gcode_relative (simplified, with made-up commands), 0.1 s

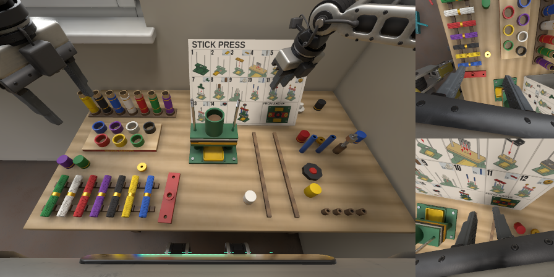R 555 -222 201, 25 10 -96, 36 -93 0, 29. L 350 261 310, 0 0 -100, 94 -34 0, 69. Base. Head 0 55. Camera 112 0 535, 57 0 -82, 0 -100 0

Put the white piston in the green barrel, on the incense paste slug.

T1 G91 G1 X6.7 Y-22.5 Z0.3 A1.4 B-4.0 C-0.9 S24.1
